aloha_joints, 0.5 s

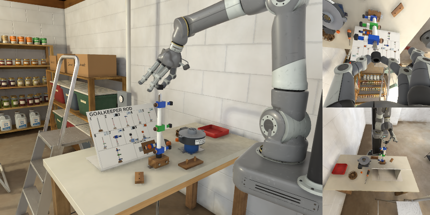R joints 33 0 28 104 -12 60 -109, 607 -37 417, 42 2 -91, 7 100 5, 22, tips 0 -25 175, 30 95 176, 0 21 177, -30 102 174. Torso joints 712. Base. Camera -67 818 546, 60 -77 -22, -78 -62 2
[0.580, 0.002, 0.484, 1.813, -0.207, 1.043, -1.897, 0.15, 0.000, -0.025, 0.175, 0.030, 0.095, 0.176, 0.000, 0.021, 0.177, -0.030, 0.102, 0.174, 0.712, 0.000, 0.000, 0.000]

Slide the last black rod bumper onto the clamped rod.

[0.580, 0.010, 0.480, 1.835, -0.200, 1.008, -1.889, 0.05, 0.000, -0.004, 0.167, 0.030, 0.095, 0.176, 0.000, -0.009, 0.163, -0.030, 0.108, 0.170, 0.712, 0.000, 0.000, 0.000]
